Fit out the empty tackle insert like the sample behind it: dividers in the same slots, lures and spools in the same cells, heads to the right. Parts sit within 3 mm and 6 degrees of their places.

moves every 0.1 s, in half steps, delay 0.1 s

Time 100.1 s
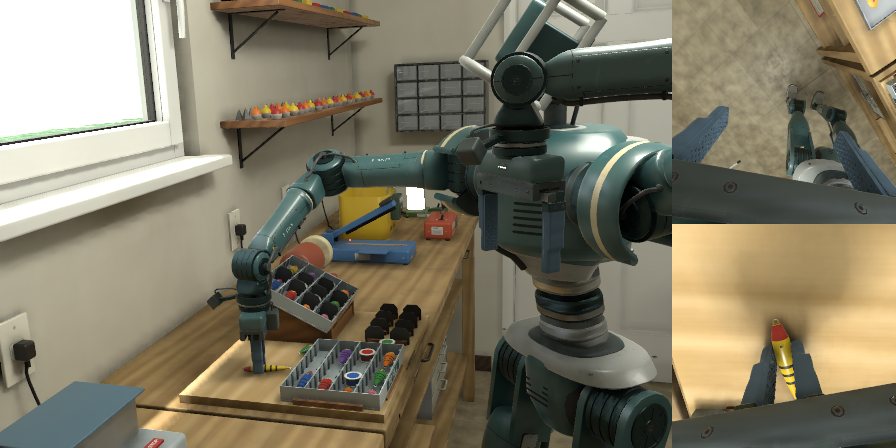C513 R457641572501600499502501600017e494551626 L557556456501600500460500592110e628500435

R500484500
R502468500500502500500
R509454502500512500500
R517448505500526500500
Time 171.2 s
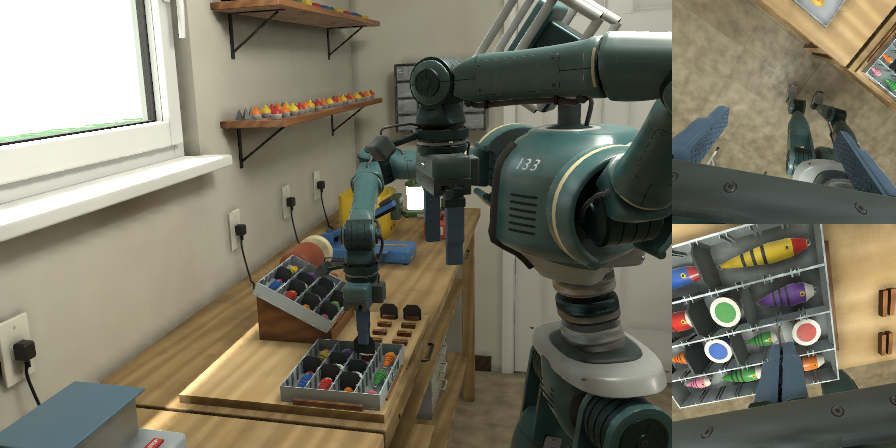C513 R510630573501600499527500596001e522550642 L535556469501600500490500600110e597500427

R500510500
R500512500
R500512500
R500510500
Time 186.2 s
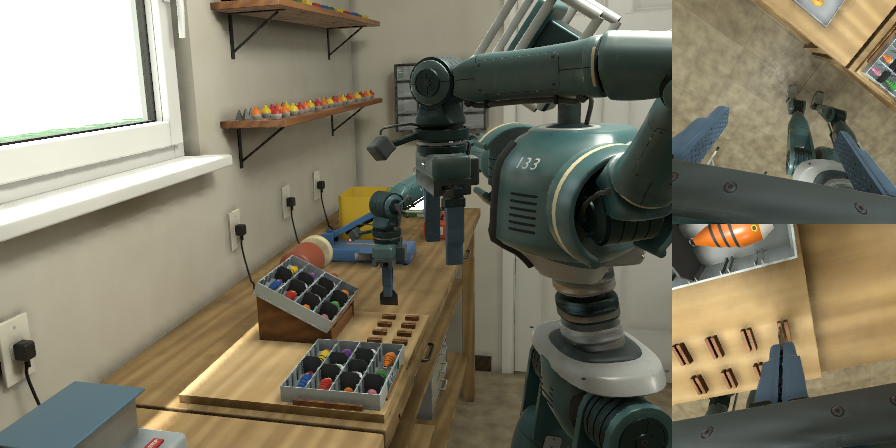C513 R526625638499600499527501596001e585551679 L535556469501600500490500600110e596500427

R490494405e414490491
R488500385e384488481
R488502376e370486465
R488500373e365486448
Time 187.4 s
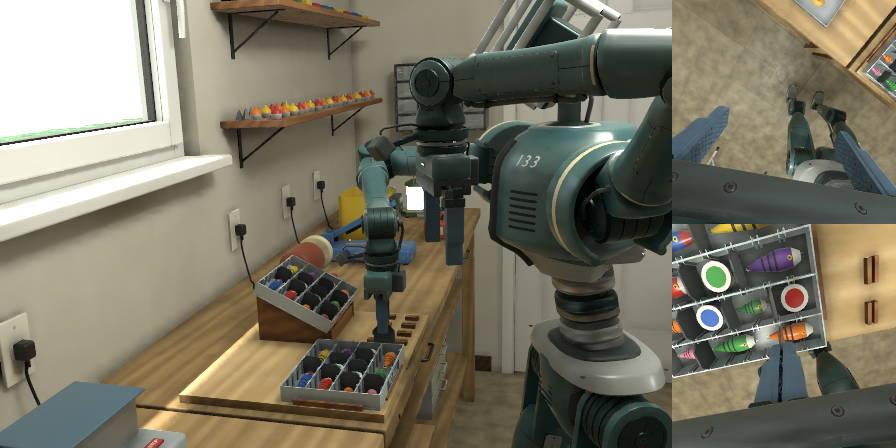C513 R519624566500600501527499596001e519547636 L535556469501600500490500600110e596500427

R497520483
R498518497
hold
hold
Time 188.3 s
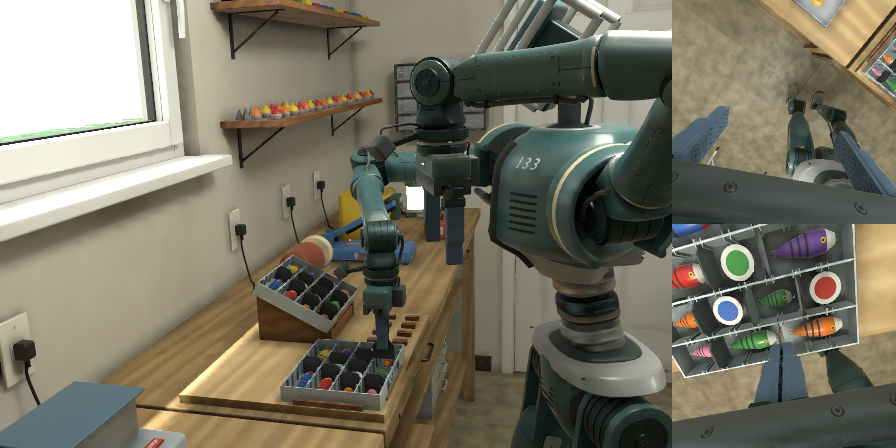C513 R519628563501600500527500596001e518550634 L535556469501600500490500600110e596500427

R498510501
R500510500
R500510500
R500510500
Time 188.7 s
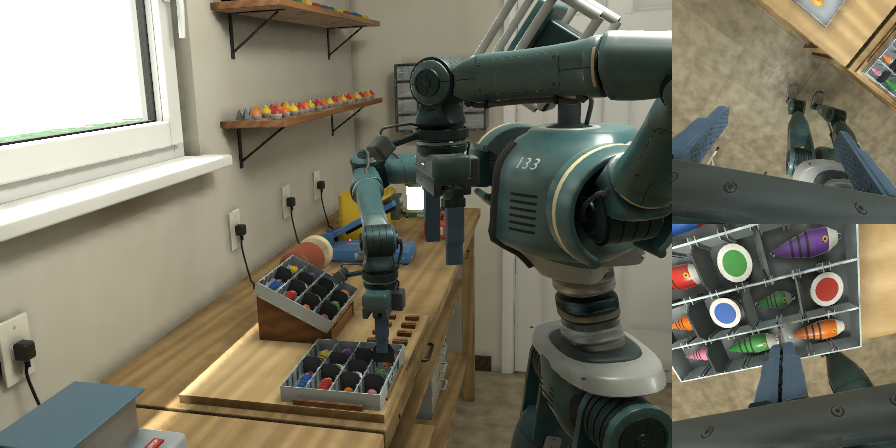C513 R519630563501600500527500596001e518551634 L535556469501600500490500600110e596500427

R500510500
R500510500
R500510500
R500510500
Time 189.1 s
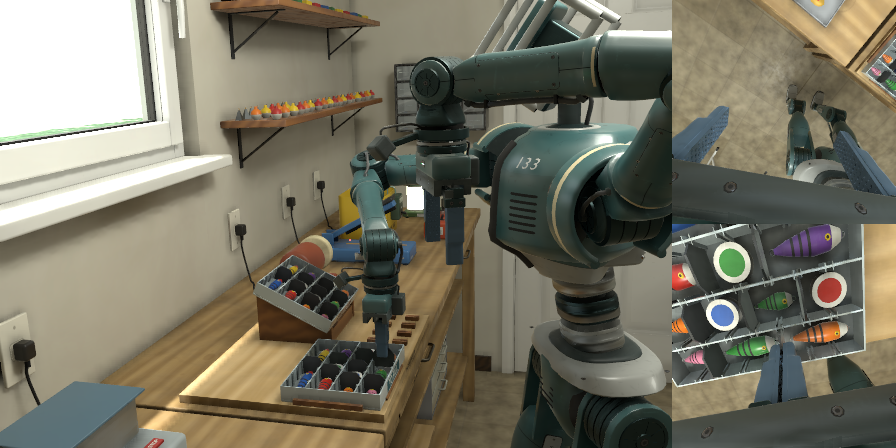C513 R519632563501600500527500596001e518553634 L535556469501600500490500600110e596500427

R500510500
R500510500
R500510500
R500510500
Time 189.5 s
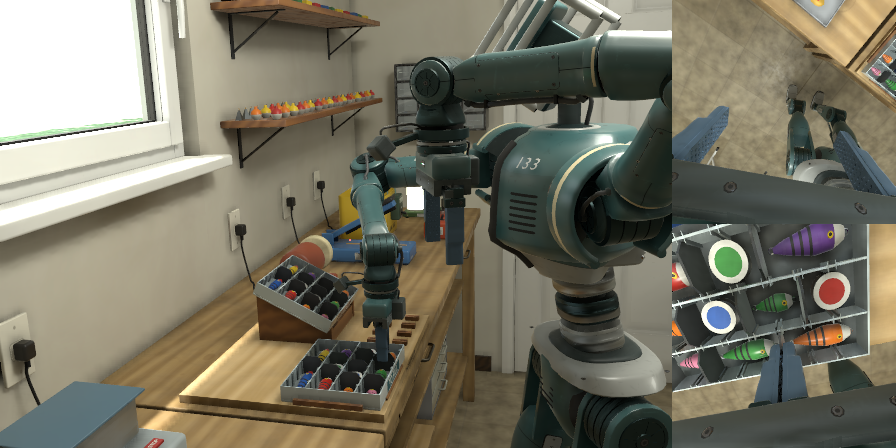C513 R519635563501600500527500596001e518554633 L535556469501600500490500600110e596500427

R502508499
hold
hold
R500502500500498500511
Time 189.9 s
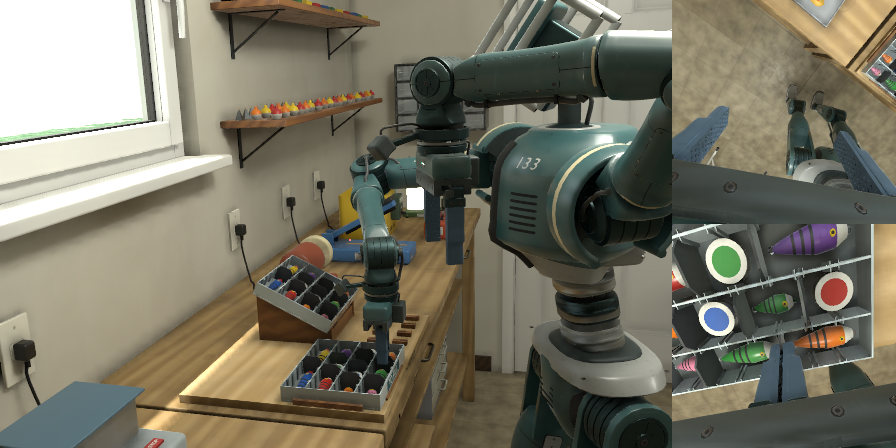C513 R519636563501600500527500596001e518554633 L535556469501600500490500600110e596500427

hold
R500502500
hold
R501492502
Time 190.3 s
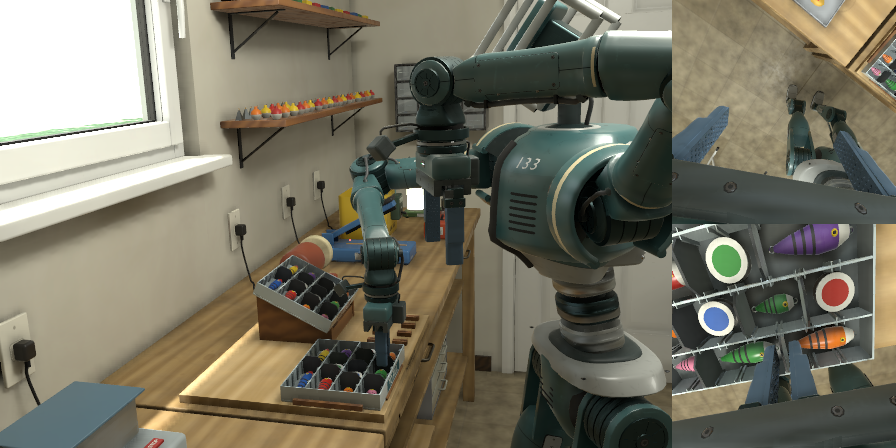C513 R519636563501600500526500597012e518555633 L535556469501600500490500600110e596500427

R501476502
R500456509
R503436526
R507442553500502500540
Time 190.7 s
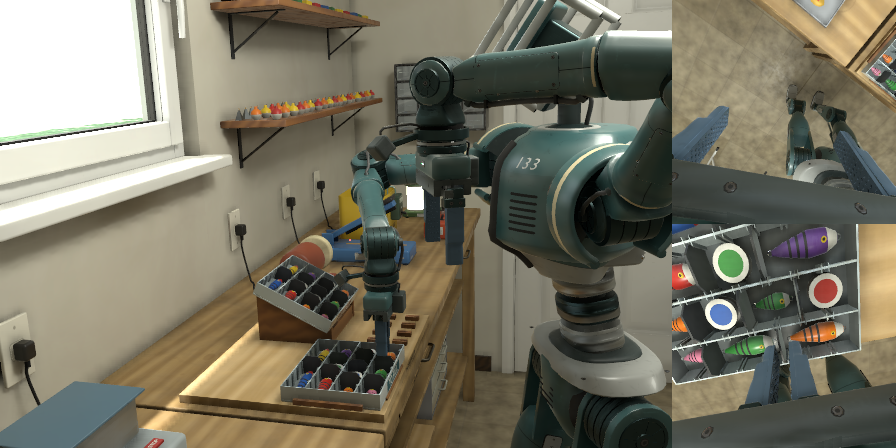C513 R519625567500600499526501597012e520550637 L535556469501600500490500600110e596500427

R512468583500500500540e550472580
R514488602500500500540
R515498609501500497540
R516500610501500497540
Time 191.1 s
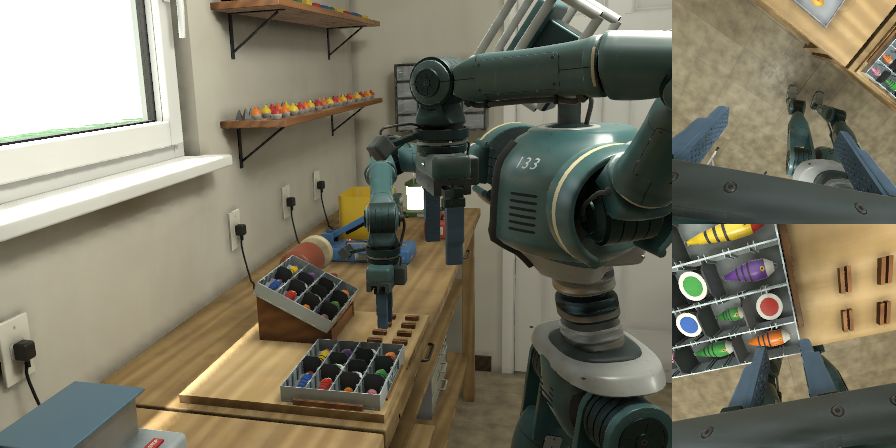C513 R522623585501600499526501596042e534546657 L535556469501600500490500600110e596500427

R516500610502500499540
R514500607501500502540
R514502602500500500540
R512500583502500499540
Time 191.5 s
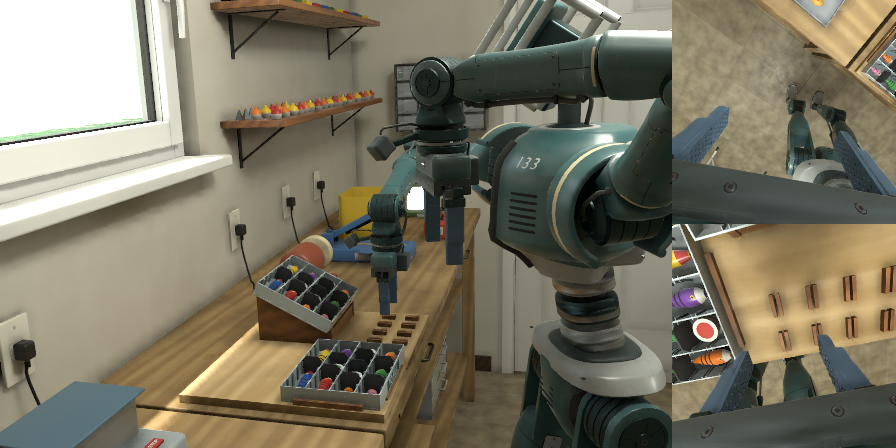C513 R526623610501600498526501596082e558548673 L535556469501600500490500600110e596500427

R508500551502500499533
R504500523
hold
hold
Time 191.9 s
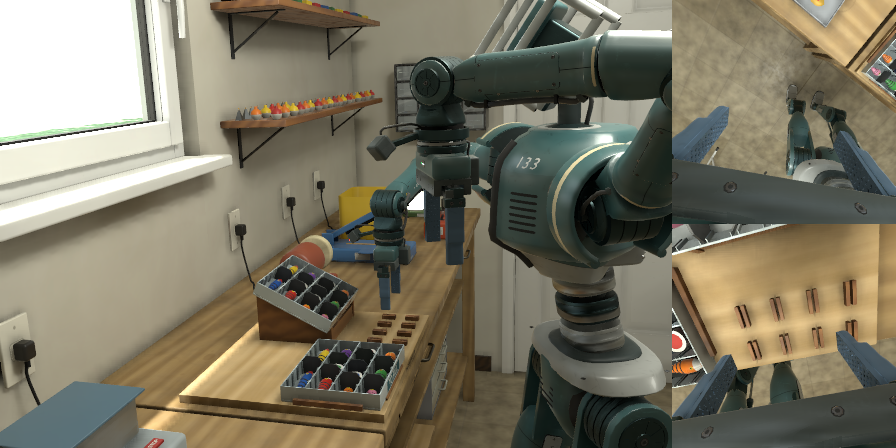C513 R527623615501600499526501597110e566548676 L535556469501600500490500600110e596500427

hold
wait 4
R498500501
hold
R500500500
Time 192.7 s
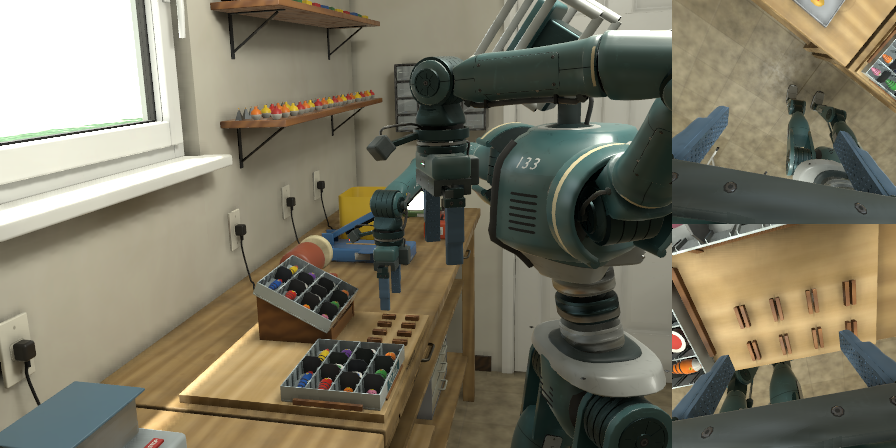C513 R526623615501600499526501597110e566548676 L535556469501600500490500600110e596500427

hold
hold
hold
hold
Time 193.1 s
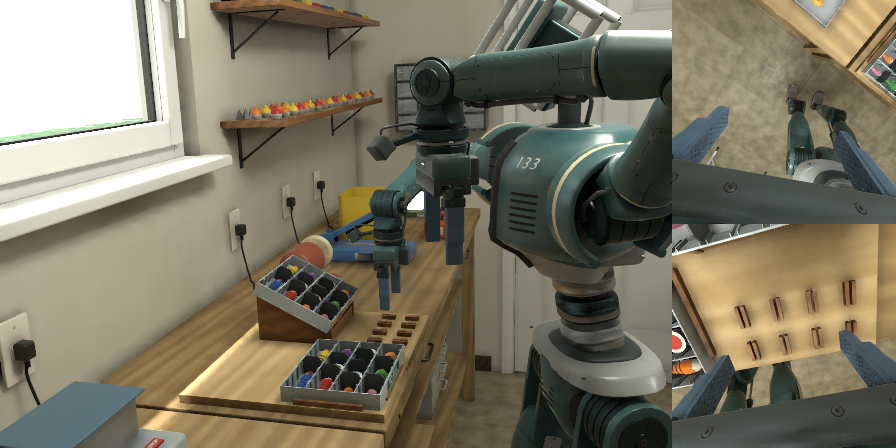C513 R526623615501600499526501597110e566548676 L535556469501600500490500600110e596500427

hold
hold
hold
hold
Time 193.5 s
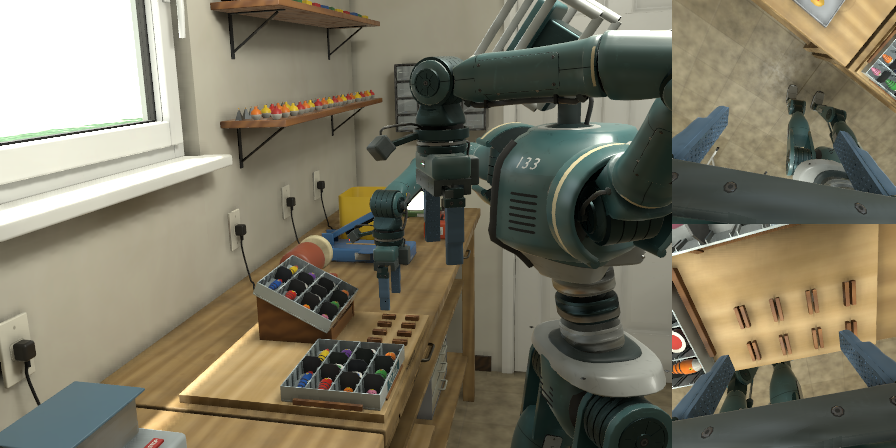C513 R526623615501600499526501597110e566548676 L535556469501600500490500600110e596500427

done
